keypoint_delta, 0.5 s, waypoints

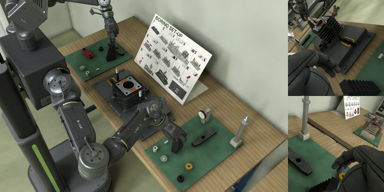R 143 1029 673, 23 93 29, 79 0 -62, 42, tips 12 12 104, 20 67 105, 5 66 105, -8 34 55, -18 33 50. L -183 1019 1290, 0 100 0, -38 0 93, 42, tips 12 -12 105, 20 -66 105, 5 -67 105, -8 -34 56, -18 -33 50. Base. Camera 1162, 0 76 65, 100 0 0

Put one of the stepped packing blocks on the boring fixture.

R500500500496501501504500496t500500500i500500500m500500500r500499500l500500500 L503548495502500495499500504t500497500i500503500m500503500l500500498 B500501500
